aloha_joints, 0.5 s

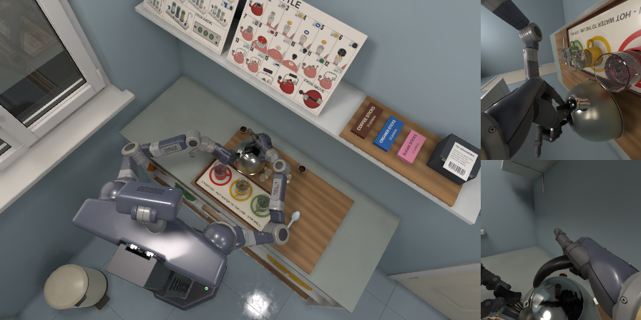R joints 49 59 -66 72 113 -45 -22, 633 -140 1024, 13 76 -63, 84 26 48, 0, tips 67 95 79, 22 40 66, 5 40 59, -12 40 54, -29 45 58. L joints 23 65 -70 89 89 -51 -99, 528 -99 1015, 67 -49 -56, 62 78 6, 0, tips 16 -35 123, 16 -56 124, 6 -45 62, -10 -43 56, -22 -41 51. Torso joints 567. Base. Camera -90 -300 2347, 41 11 -91, 37 -93 5
[0.405, 1.134, -1.226, 1.547, 1.545, -0.886, -1.723, 0.00, 0.016, -0.035, 0.123, 0.016, -0.056, 0.124, 0.006, -0.045, 0.062, -0.010, -0.043, 0.056, -0.022, -0.041, 0.051, 0.858, 1.038, -1.145, 1.260, 1.970, -0.784, -0.387, 0.00, 0.067, 0.095, 0.079, 0.022, 0.040, 0.066, 0.005, 0.040, 0.059, -0.012, 0.040, 0.054, -0.029, 0.045, 0.058, 0.567, 0.000, 0.000, 0.000]

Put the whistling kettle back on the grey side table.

[0.442, 1.111, -1.245, 1.588, 1.533, -0.891, -1.717, 0.00, 0.024, -0.074, 0.101, 0.025, -0.019, 0.100, 0.006, -0.044, 0.063, -0.010, -0.043, 0.055, -0.021, -0.041, 0.051, 0.861, 1.062, -1.148, 1.254, 1.968, -0.794, -0.365, 0.00, 0.064, 0.096, 0.079, 0.023, 0.042, 0.061, 0.005, 0.044, 0.055, -0.012, 0.043, 0.051, -0.029, 0.046, 0.058, 0.568, 0.000, 0.000, 0.000]
